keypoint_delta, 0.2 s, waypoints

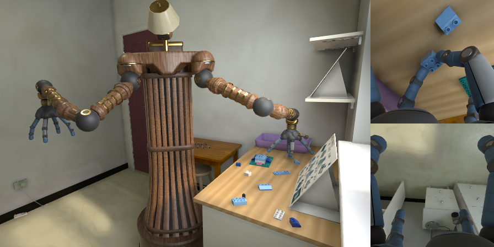R -800 279 1190, 0 100 0, 26 0 -97, 195, tips 0 -110 179, 109 0 179, 0 109 179, -109 0 179. L 723 523 1396, 0 100 0, -28 -1 -96, 29, tips 0 24 179, 140 0 163, 0 -25 179, -140 0 162. Base. Camera 566, -1 20 98, 100 4 0

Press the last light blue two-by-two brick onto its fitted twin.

R500500500500500500500500500 L500495500505500515496500485t500494497i499500501m500509496r501500501 B500500500
